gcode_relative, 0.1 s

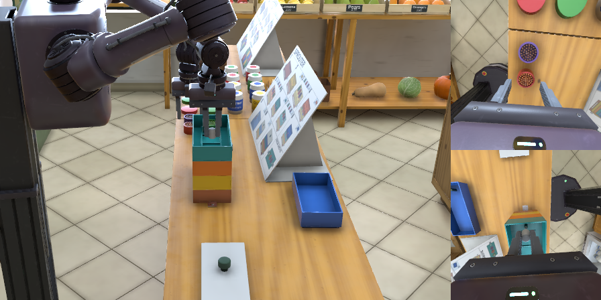R 381 -61 199, 0 -1 -100, -99 15 0, 16. L 386 360 62, 0 0 -100, 99 -15 0, 60. Base. Camera 137 -1403 840, 18 87 -45, 98 -20 2

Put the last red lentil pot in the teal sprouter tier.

T1 G91 G1 X-0.1 Y0.2 Z-3.3 A0.0 B0.0 C0.0 S8.0
T2 G91 G1 X-0.4 Y-0.3 Z-5.5
